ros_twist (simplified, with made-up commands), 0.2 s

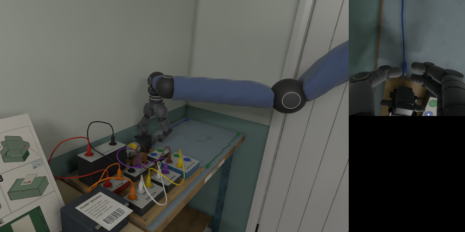R 952 -389 851, 0 0 -100, -97 24 0, 18, tips 0 -22 158, 15 19 159, -15 19 159. Base. Camera 742 553 1304, 13 -94 -33, -98 -16 8

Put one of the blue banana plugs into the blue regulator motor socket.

twist: {linear: {x: 0.011, y: -0.003, z: -0.002}, angular: {x: 0.00, y: 0.00, z: 0.00}}
gripper: {position: 0.021}
thumb: {thumb_x: 0.000, thumb_y: 0.000, thumb_z: 0.000}
index: {index_x: 0.000, index_y: 0.000, index_z: 0.000}
middle: {middle_x: 0.000, middle_y: 0.000, middle_z: 0.000}
cmd_vel: {linear: {x: 0.000, y: 0.000}, angular: {z: 0.00}}
